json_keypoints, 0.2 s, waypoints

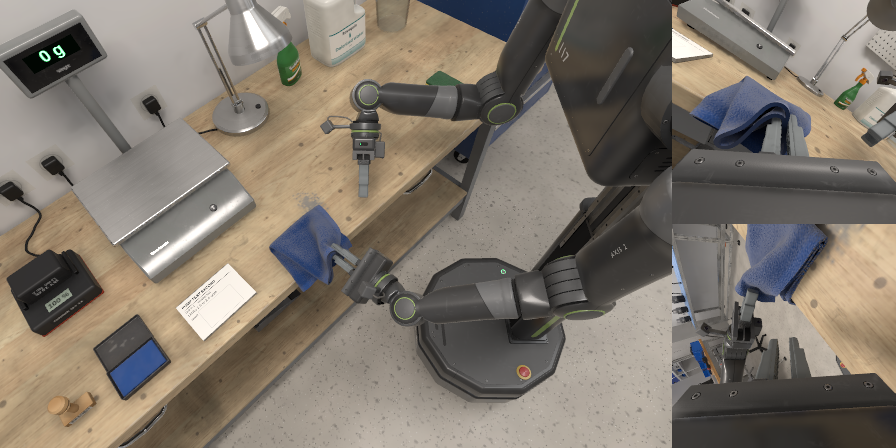R 452 -65 987, 5 74 -67, -4 -67 -75, 13. L 517 66 945, 74 -67 -9, -56 -68 46, 7. Camera 444 473 1743, 8 -51 -85, -100 -2 -8
{"right": {"points": [446.3, -154.6, 1067.3, 452.7, -54.4, 999.6, 451.4, -76.2, 975.1]}, "left": {"points": [428.5, 145.8, 955.8, 509.6, 56.4, 951.1, 524.6, 74.7, 938.8]}}

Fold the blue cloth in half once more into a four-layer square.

{"right": {"points": [446.1, -154.6, 1067.5, 452.5, -54.4, 999.7, 451.2, -76.3, 975.2]}, "left": {"points": [435.5, 149.5, 958.4, 515.7, 59.4, 952.4, 529.6, 77.0, 936.4]}}
